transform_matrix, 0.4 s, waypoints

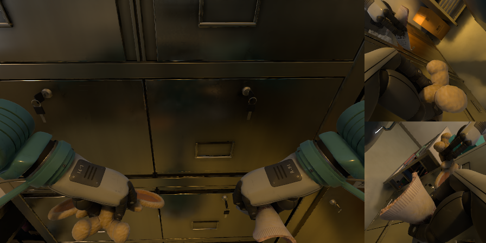R 314 -129 304, 17 1 -98, 3 100 1, 7, tips 16 23 124, 20 43 123, 4 47 125. L 314 122 303, 17 1 -99, -4 100 0, 12, tips 15 -23 124, 22 -49 125, 3 -50 126. Base. Head 0 32. Camera 130 -1 615, 85 0 -52, 0 -100 0
right matrix: -0.984 0.032 0.174 0.314 0.034 0.999 0.005 -0.129 -0.173 0.011 -0.985 0.304; gripper: 0.007; thumb: 0.016 0.023 0.124; index: 0.020 0.043 0.123; middle: 0.004 0.047 0.125
left matrix: -0.984 -0.039 0.172 0.314 -0.038 0.999 0.010 0.122 -0.172 0.003 -0.985 0.303; gripper: 0.012; thumb: 0.015 -0.023 0.124; index: 0.022 -0.049 0.125; middle: 0.003 -0.050 0.126
base: 0.000 0.000 0.000
head: 0.000 0.551

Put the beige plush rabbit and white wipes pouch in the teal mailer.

right matrix: -0.984 0.032 0.173 0.314 0.033 0.999 0.005 -0.129 -0.173 0.010 -0.985 0.305; gripper: 0.000; thumb: 0.016 0.032 0.122; index: 0.020 0.040 0.122; middle: 0.005 0.043 0.123
left matrix: -0.984 -0.039 0.172 0.315 -0.038 0.999 0.010 0.123 -0.172 0.003 -0.985 0.303; gripper: 0.000; thumb: 0.016 -0.038 0.121; index: 0.020 -0.041 0.122; middle: 0.004 -0.044 0.123
base: 0.007 0.128 0.002
head: -0.003 0.550
